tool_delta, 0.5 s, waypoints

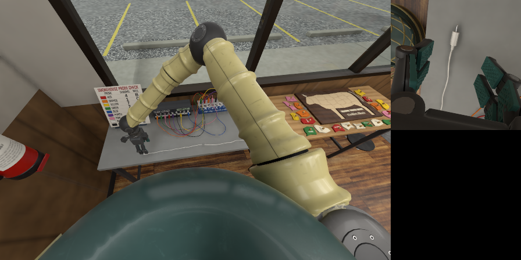R -319 729 382, 0 100 0, -9 0 100, 72. Base. Head -6 55. Camera 827, 0 82 57, 100 0 0

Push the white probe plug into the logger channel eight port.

R505495535500501489500 B500500500 E499500
